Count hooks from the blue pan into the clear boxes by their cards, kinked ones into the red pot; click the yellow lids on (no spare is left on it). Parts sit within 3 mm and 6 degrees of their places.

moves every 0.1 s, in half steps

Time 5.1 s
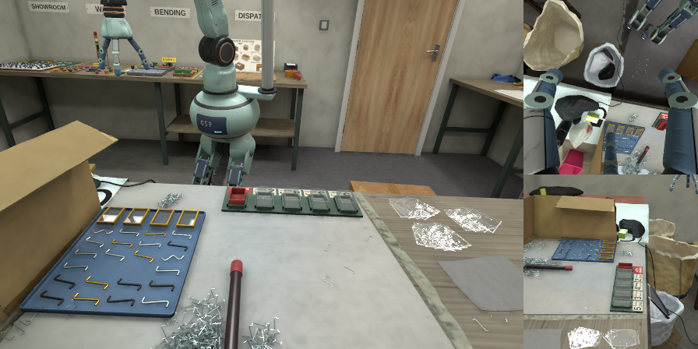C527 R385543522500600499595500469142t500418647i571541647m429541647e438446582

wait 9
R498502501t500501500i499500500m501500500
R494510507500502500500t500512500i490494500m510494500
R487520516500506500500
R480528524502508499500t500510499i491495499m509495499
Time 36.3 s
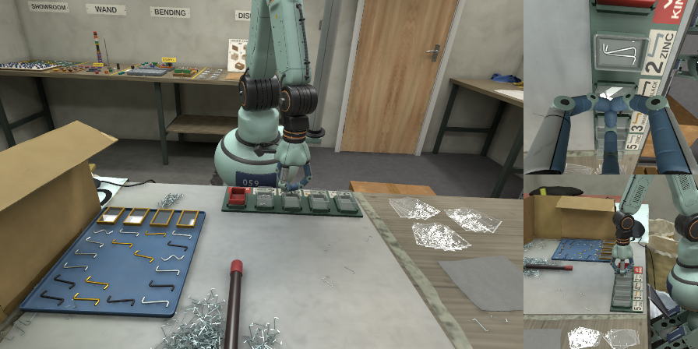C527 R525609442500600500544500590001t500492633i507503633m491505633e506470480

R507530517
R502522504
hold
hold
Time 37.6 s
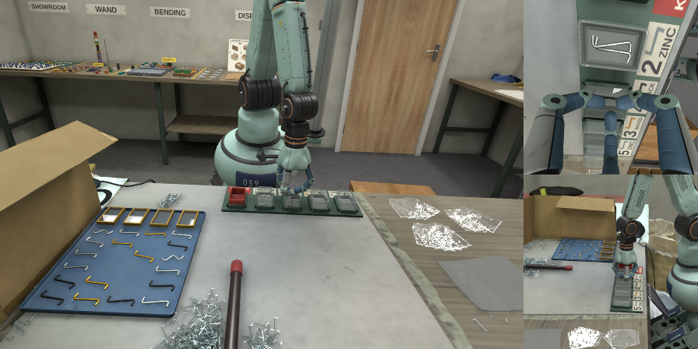C527 R526613444500600500542500591018t500482633i514509632m486508632e508472477

hold
Rt500501500i501500501
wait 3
R500490500m499500501
R500472500i501499501
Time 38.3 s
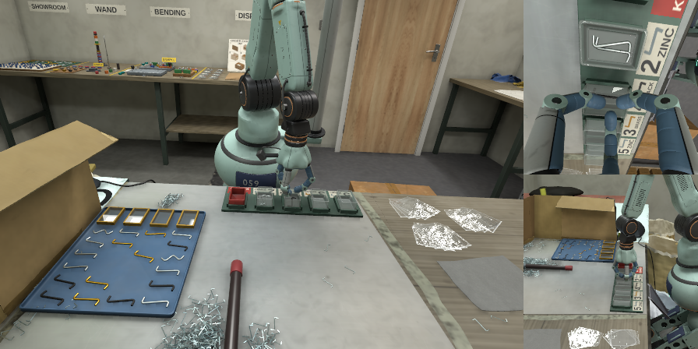C527 R526612444500600500542500591017t500483633i515509633m486508633e507471478

R490462491500510500500
R472468481500530500500i500500499
R456480469500548500500i499500499m500500499
R448492461500558500500
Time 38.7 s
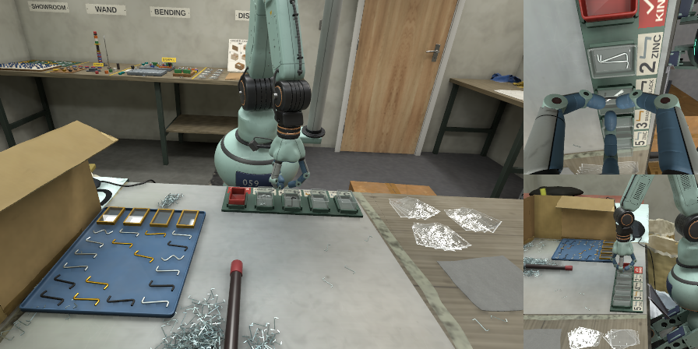C527 R519606439501600500564500577017t500483633i515508632m485508633e504469483

R443500459501562502500
R444502461501562502500
R444502461501564502500
R443502459498564501500
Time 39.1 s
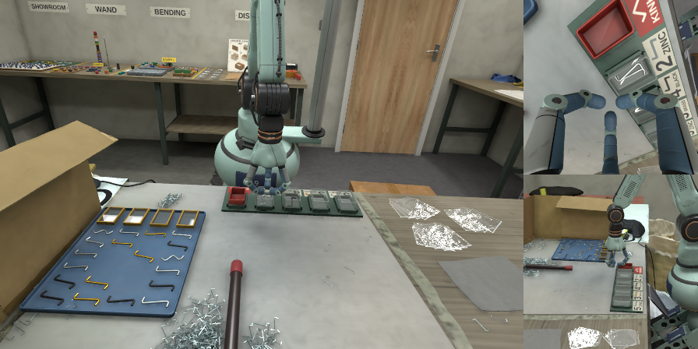C527 R506606430501600500592499538017t500483633i514508632m485508632e502471479

R443502459498564501500
R442502462501562502500
R444502461501562502500
R443504459499562503500
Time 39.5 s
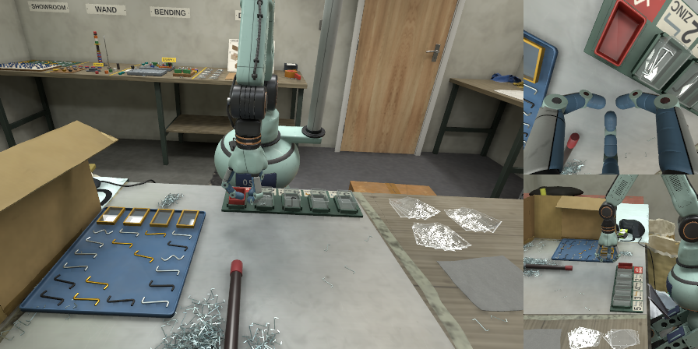C527 R494606421501600500600499491017t500483633i514508632m485508632e498473473

R443502459499562503500
R443502459499562503500
R446502460500562500500
R443502459500564500500
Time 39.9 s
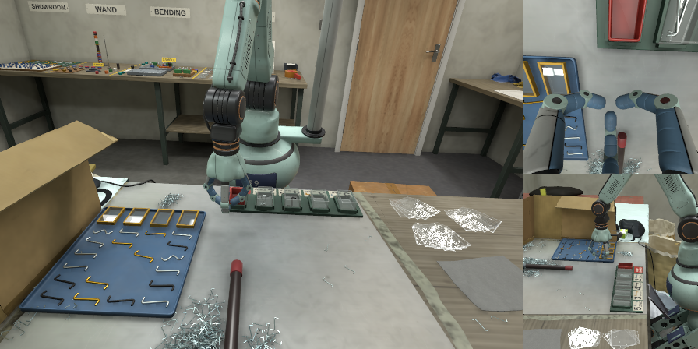C527 R481607412501600500584499446017t500483633i514508632m485508632e494477467

R443502459499564503500
R443502459499564503500
R444502461498562501500
R444504461500562500500
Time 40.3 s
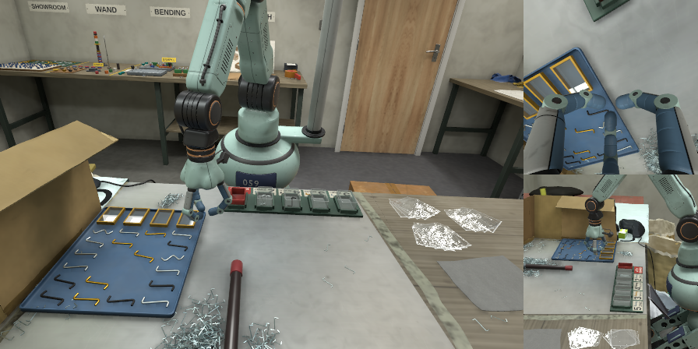C527 R469607403500600500549500413017t500483633i514508632m485508632e489481461

R444508461501562502500
R446512460499562503500
R449516463498560501500
R456518469500552500500
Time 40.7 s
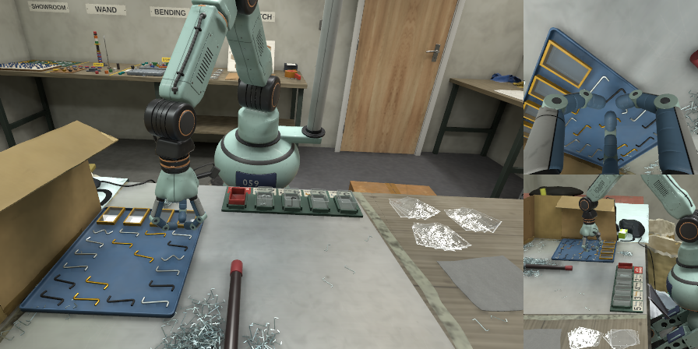C527 R457610395500600500505500400017t500483633i514508632m485508632e483488454

R466514476500540500500
R478510484498526501500
R488506492499516503500
hold
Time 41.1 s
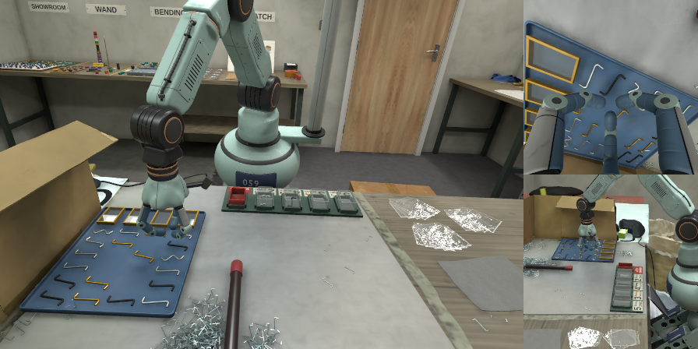C527 R453612392500600500487500401017t500483633i514508632m485508632e480491451

R499500498
hold
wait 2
R504522500
R507542501
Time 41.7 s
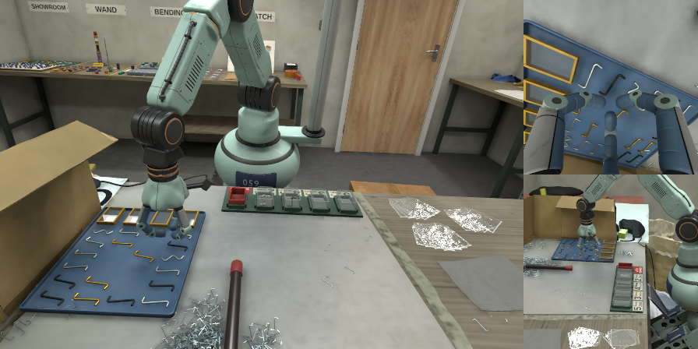C527 R453614392499600500487500401017t500483633i514508632m485508632e480492450

R507546501
R504538500499500498500
R503522501
hold
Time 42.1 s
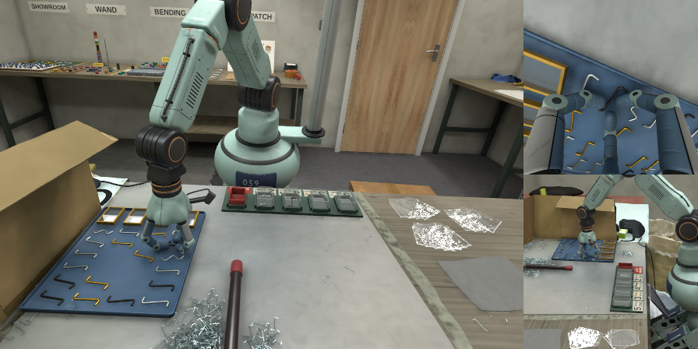C527 R454622392500600500487500401017t500483633i514508632m485508632e479496447

hold
hold
Rt500505500i496498500m504498500
hold
Rt500505500i496498500m504498500
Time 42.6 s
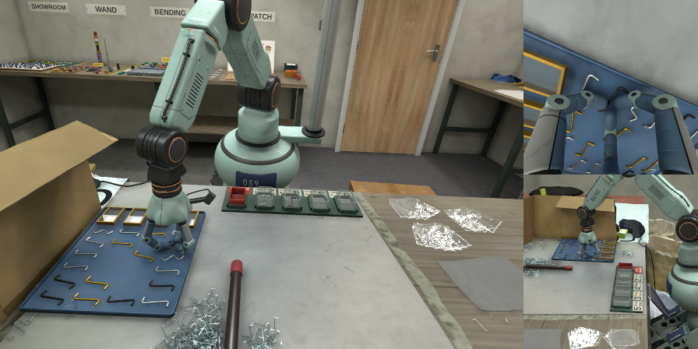C527 R454622392500600500487500401013t500486633i513507633m487507632e479496447

Rt500505500i496498500m504498500
Rt500504500i496498500m504498500
Rt500505500i496497500m504498500
R500502500t500500499i496497500m499500500
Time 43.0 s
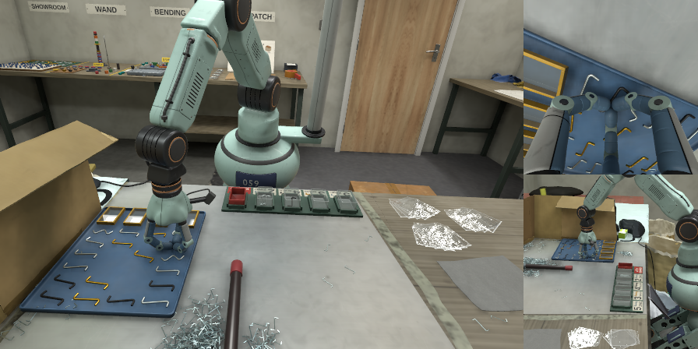C527 R454622392500600500487500401004t500491634i508506633m491506633e479496447

Ri495496499
Rt500503498i498497497m502497498
Rt500506497i496497495m506496496
Rt500508496i494496493m509495494
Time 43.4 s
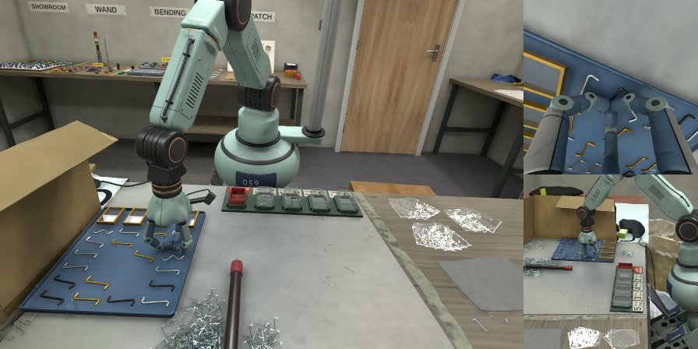C527 R454622392500600500487500401002t500491633i506505633m491506633e479496447

Ri494495494
hold
hold
R503486501500498500500
R506470504500494500500
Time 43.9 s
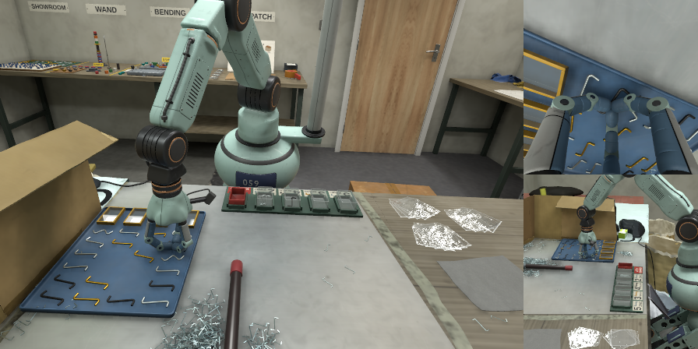C527 R454621392500600500488500401002t500492632i506506633m492506633e479496447

R517454510500480500500
R533448516500464500500
R563458530500450500500
R590474542500442500500
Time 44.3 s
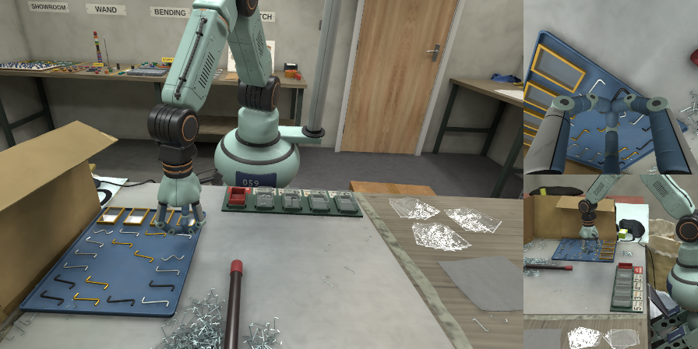C527 R462611396500600500512500401002t500492632i506506633m492506633e485487454

R606486548502438499500
R606492548502438499500
R608492547500438500500
R608492547501438497500
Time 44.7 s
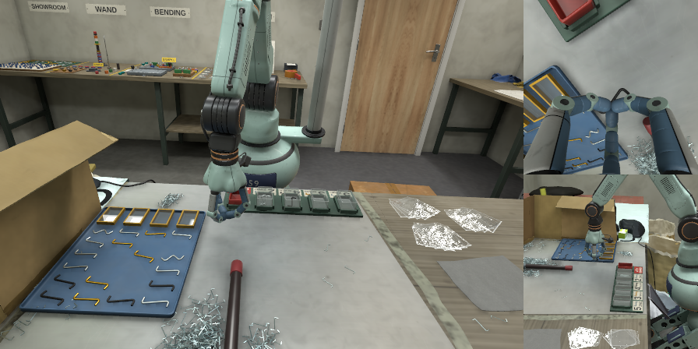C527 R485609407499600499557500417002t500492632i506506633m492506633e495480462

R610492548501436497500
R608492547502438499500
R605492553502438499500
R599494558501438497500
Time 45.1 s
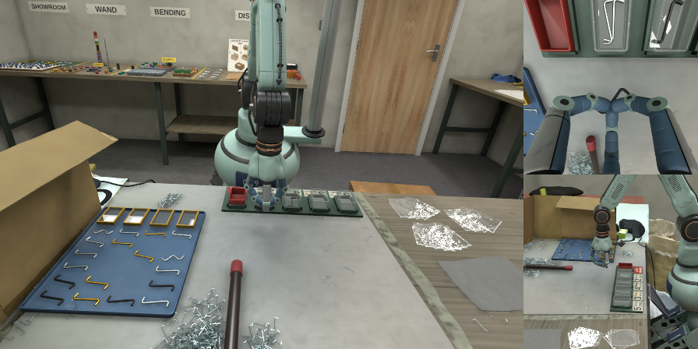C527 R509607418499600500589501454002t500492632i506506633m492506633e503475470

R585498570501438497500
R570504581501440497500
R552512580501448497500
R535520572502456499500
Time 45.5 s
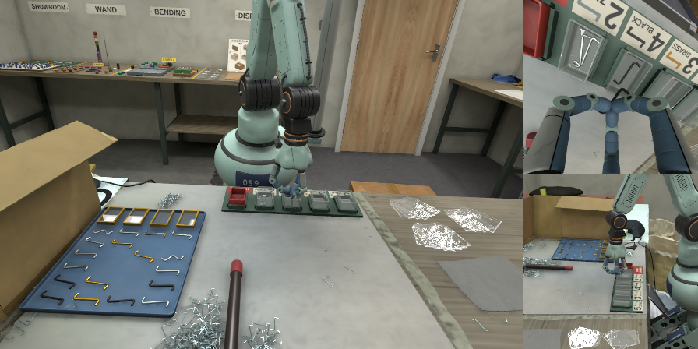C527 R525608435500600500600500496002t500492632i506506633m492506633e507471477

R519528544502474499500
R507530517
R502520504
R500508500500500500500
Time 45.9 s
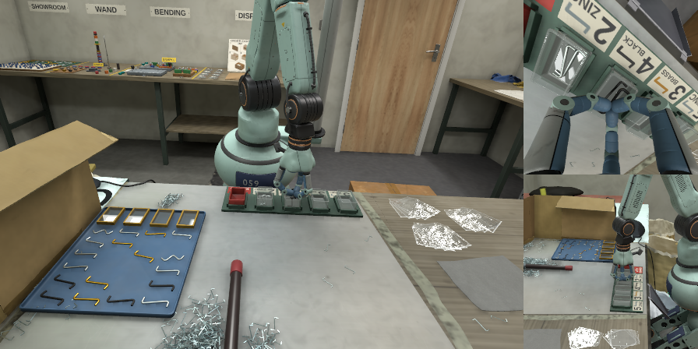C527 R528613441500600500600500508001t500492632i506506633m493506633e509473475

hold
R500500500
hold
hold
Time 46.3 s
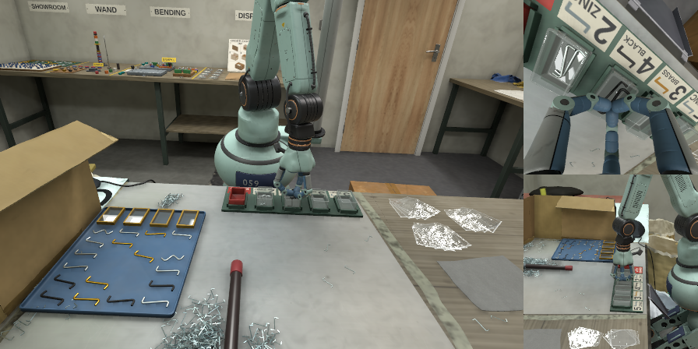C527 R528613441500600500600500508001t500492632i506506633m493506632e509473475

hold
Rt500504497i496495495m505495495
Rt500499498i501498497m500498497
Rt500493500i507501499m495501500
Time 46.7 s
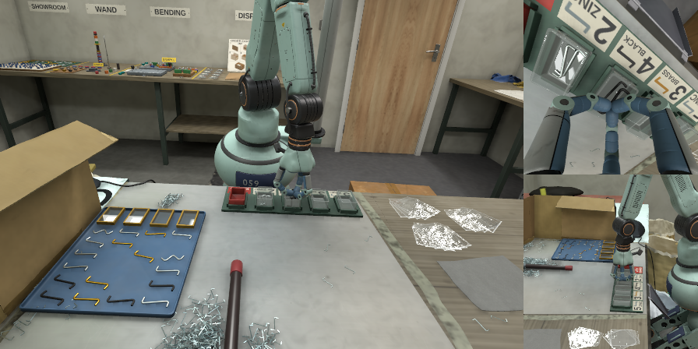C527 R528613441500600500600500508002t500491632i506506632m493506632e509473475

Rt500492501i509502500m493502501
Rt500492502m492503502
Rt500496501i504502501m496502501
Rm497502501
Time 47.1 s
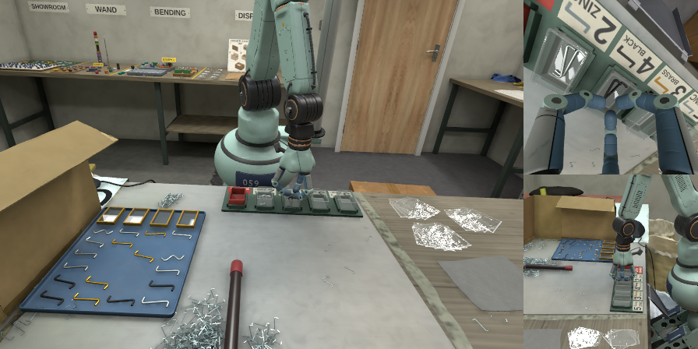C527 R528613441500600500600500508016t500484632i514508632m486508632e509473475

hold
Rm498501501
hold
Rm498502501
Rm498502501
R500492500
R499472498m498502501
R482462484500508500500
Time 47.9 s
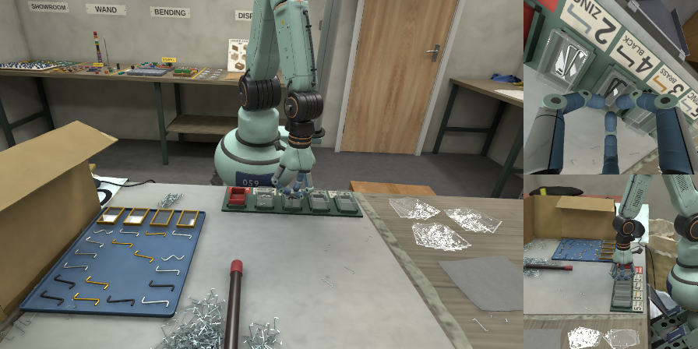C527 R528611441500600500600500508019t500483633i515508632m484509633e508471477

R457466460499522498500m501499500
R435480434499534498500t500501500
R419492417500542500500
R409500411500548500500
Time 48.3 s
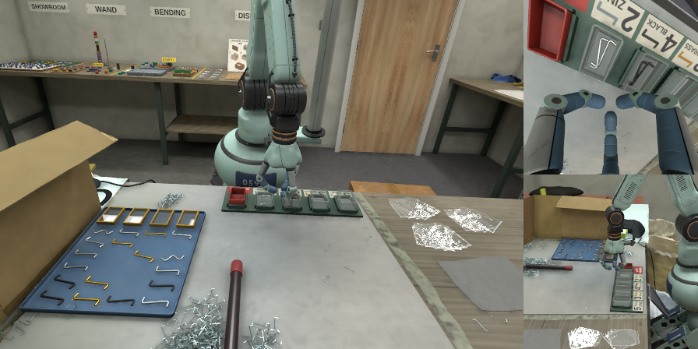C527 R515606428501600500599499485018t500483633i515508632m485509633e503472477

R404504409497550499500
R404504409498548501500
R405504406498548501500
R405504406498550501500
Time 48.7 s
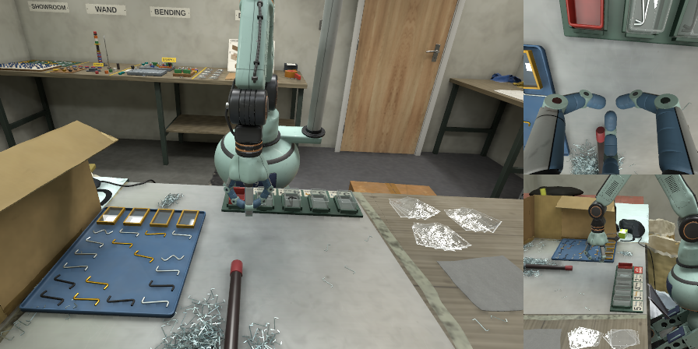C527 R494606407502600499587497450018t500483633i515508632m485509633e497478465

R406504408496550502500
R407504410496548502500
R406502408498548501500
R403502407497550499500
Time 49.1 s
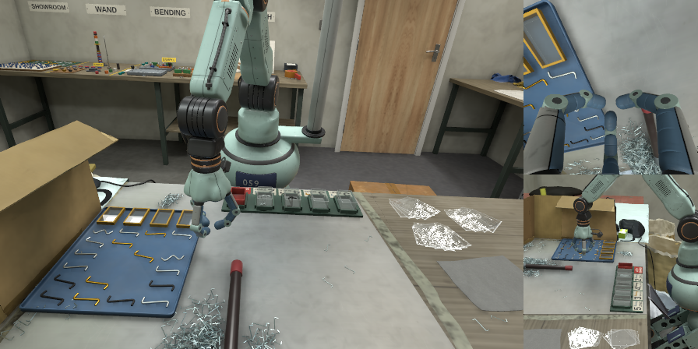C527 R473606387502600497563497422018t500483633i515508632m485508633e489487453

R406504408497550499500
R406504408496550502500
R406506408496548502500
R413506414498546501500
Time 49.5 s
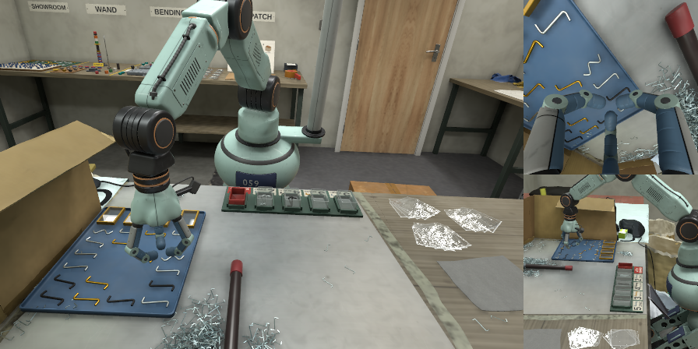C527 R455607369501600496534495406018t500483633i515508632m485508633e479503441

R424508424498540501500
R440508441496532502500
R460508458496520502500
R479506476498512501500
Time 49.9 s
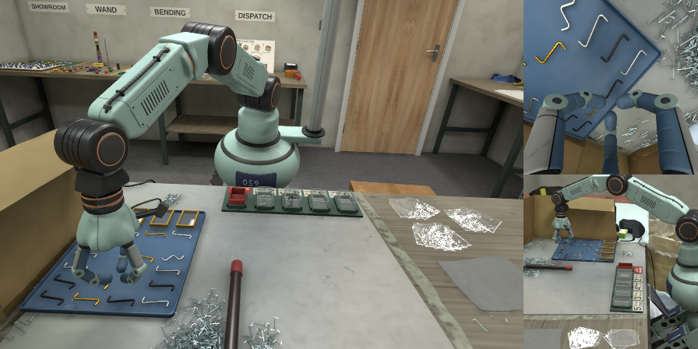C527 R439609354500600494506494400018t500483633i515508632m485508633e471520434

R492502491
hold
hold
hold
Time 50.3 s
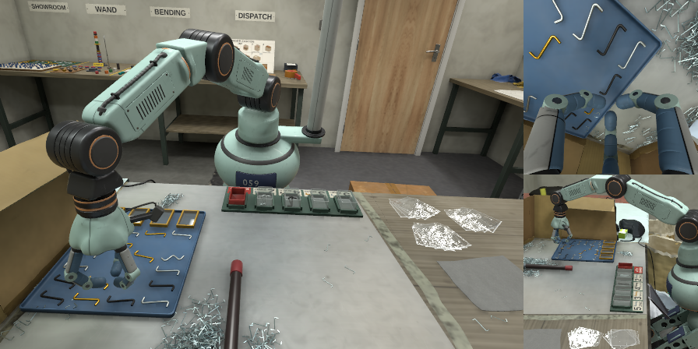C527 R438609352500600494504494400018t500483633i515508632m485508633e470522433

hold
R501516502497500499500
R501532502496500500500
R501548502494498501500
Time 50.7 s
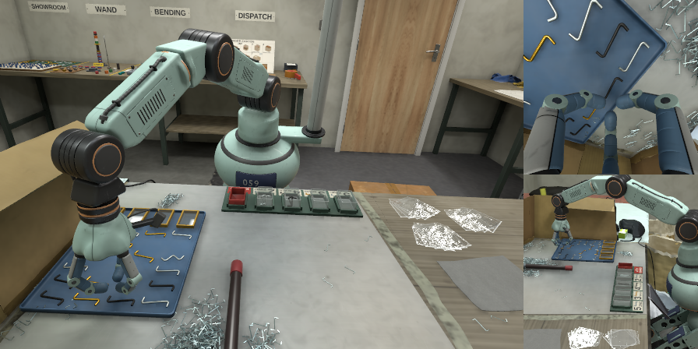C527 R438612353500600493504493400018t500483633i515508632m485508633e470522433

R503554501493498499500
R503544501495498498500
R500530500
R500514500498500501500
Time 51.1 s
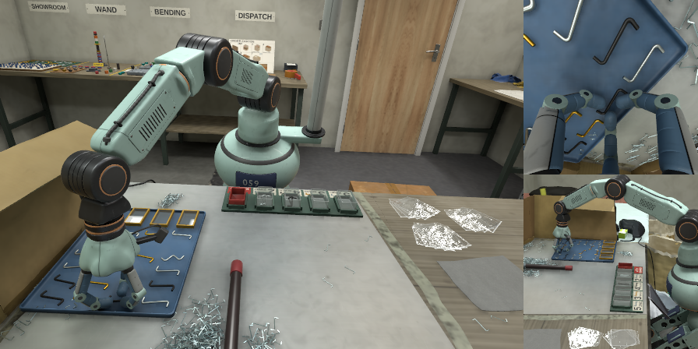C527 R439622353501599489505489401017t500484632i515508632m485508633e470524432

hold
Rt500499501
hold
Rt500504501i496498500m505497500
R500504500
Ri496498500
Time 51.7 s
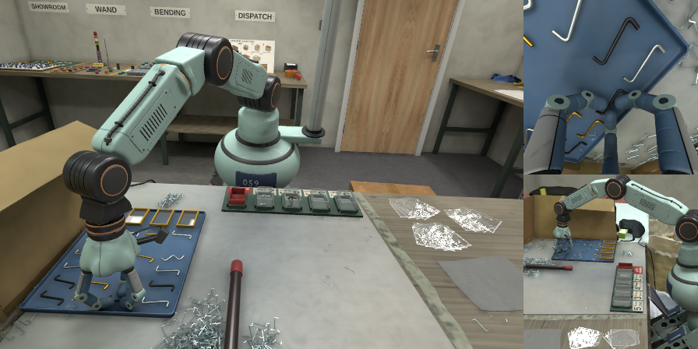C527 R439622353501599488505488401011t500487632i512507633m488507633e470524432

Rt500503501i496498500m505497500
Rt500503501i496498500m505497500
Rt500504501i496497500m505497500
Rt500499500i496497500m505497499
